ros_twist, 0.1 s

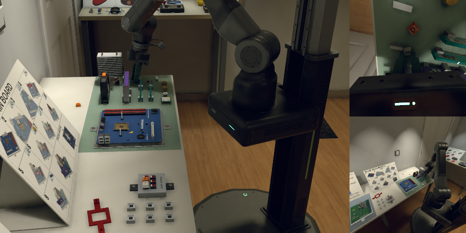R 342 -424 21, 20 0 -98, 2 100 0, 14. Base. Camera 829 1122 705, -35 -81 -47, -92 39 0

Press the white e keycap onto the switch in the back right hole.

twist: {linear: {x: -0.001, y: 0.001, z: 0.060}, angular: {x: 0.00, y: 0.00, z: 0.00}}
gripper: {position: 0.011}
cmd_vel: {linear: {x: 0.000, y: 0.000}, angular: {z: 0.00}}
